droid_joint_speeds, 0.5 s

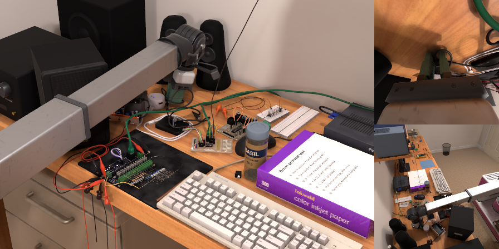R joints 85 91 348 338 10 -100 -141, 79 -1191 768, 16 17 -97, -84 55 -4, 15. Camera -924 -2 1661, 53 -66 -53, -78 -63 1

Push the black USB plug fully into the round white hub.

[0.00, 0.00, -0.005, -0.005, 0.00, 0.00, 0.01, 1.00]
